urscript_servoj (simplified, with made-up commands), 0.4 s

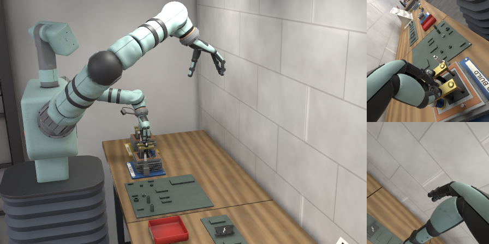R joints 130 79 -96 89 -106 95 -172, 486 -281 1464, 0 0 -100, 100 0 0, 81, tips 13 -10 103, 18 89 104, 3 90 105. L joints 15 76 -25 94 134 -77 -51, 380 392 1021, 0 0 -100, -25 97 0, 3, tips 19 -31 103, 21 -49 106, 5 -43 104. Torso joints 405. Base. Camera 86 -1639 1756, 22 93 -30, 97 -24 -3
right: servoj([2.2689, 1.3759, -1.6694, 1.5498, -1.8453, 1.6552, -3.0086])
right: rq_move(0)
right: set_thumb([0.013, -0.010, 0.103])
right: set_index([0.018, 0.089, 0.104])
right: set_middle([0.003, 0.090, 0.105])
left: servoj([0.2591, 1.3326, -0.4339, 1.6328, 2.3397, -1.3470, -0.8984])
left: rq_move(246)
left: set_thumb([0.019, -0.031, 0.103])
left: set_index([0.021, -0.049, 0.106])
left: set_middle([0.005, -0.043, 0.104])
set_torso([0.405])
set_base([0.000, 0.000, 0.0000])

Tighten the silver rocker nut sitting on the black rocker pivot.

right: servoj([2.2754, 1.3841, -1.6686, 1.5625, -1.8475, 1.6604, -3.0047])
left: servoj([0.3985, 1.2659, -0.5071, 1.5146, 2.4818, -1.6884, -1.0811])
left: rq_move(245)
left: set_thumb([0.019, -0.030, 0.103])
left: set_index([0.021, -0.051, 0.106])
set_base([0.000, 0.000, 0.0005])
